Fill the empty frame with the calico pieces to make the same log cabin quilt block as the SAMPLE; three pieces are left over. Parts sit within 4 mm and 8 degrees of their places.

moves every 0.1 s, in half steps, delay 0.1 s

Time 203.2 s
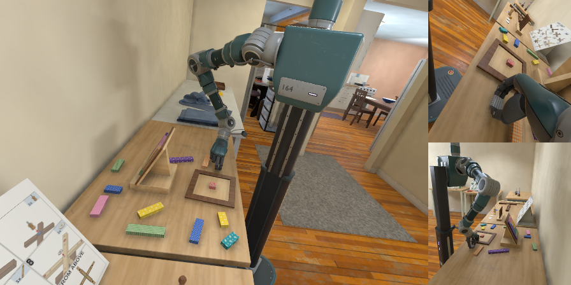C525 R528637465500600500481500402028t515525625i524567626m506567626r490540566l478539559e487521500

R500498497t501514496i499494498m500494497
R500488497r500500497
R500476497t501513497i499492499m500493498r500500497l501501498
R498458491l501501498
R492444478502498499500r500500497l500501498
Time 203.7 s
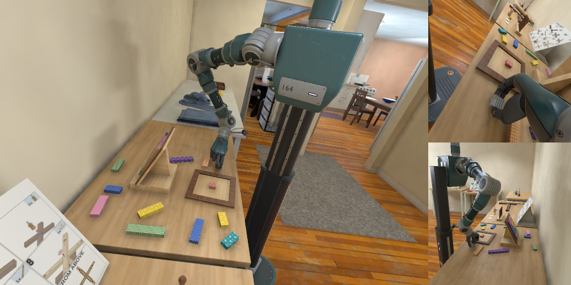C525 R528635465500600500481500402025t515527624i524567625m507567625r490540562l479539556e486519500

R482448448500496500500
R471462419500496500500i499494498r500500497l500500498
R467476401500494500500
R466488397500494500500t501513497m499494498r500501498l500501498
R463494396500494500500r499501498
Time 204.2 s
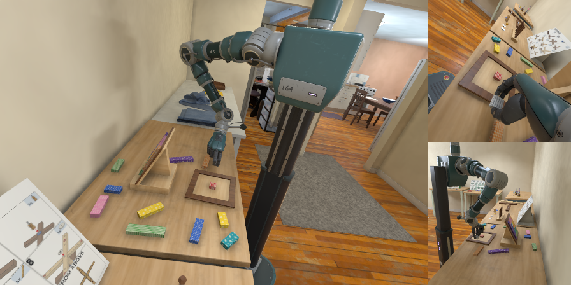C525 R523624453500600500483500401025t515526624i523566625m507566625r491540559l479540553e478511494

R466498399499494498500t501514497l500501499
R472510414499496498500r499501499l500501499
R480524434500496500500i500493498
R487530462r500502499
R496528483t501513497
